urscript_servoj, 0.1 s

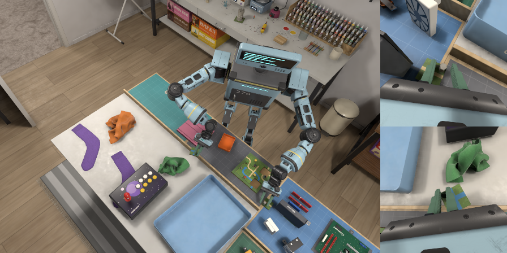R joints 105 47 -102 115 -144 80 99, 557 -253 106, 62 -23 -75, -34 -94 0, 12. L joints 86 32 -80 66 -136 36 38, 728 221 27, 70 -16 -69, -22 -97 0, 35. Torso joints 443. Base. Camera 1390 -166 1624, -56 -10 -83, -25 97 5
servoj([1.8283, 0.8185, -1.7729, 2.0051, -2.5198, 1.4000, 1.7225]) # right
rq_move(226) # right
servoj([1.5025, 0.5526, -1.4035, 1.1569, -2.3699, 0.6302, 0.6640]) # left
rq_move(173) # left
set_torso([0.443])
set_base([0.000, 0.000, 0.0000])

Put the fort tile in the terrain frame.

rq_move(255) # right
servoj([1.5042, 0.5537, -1.4036, 1.1557, -2.3648, 0.6300, 0.6593]) # left
rq_move(254) # left
set_base([0.000, 0.000, 0.0001])
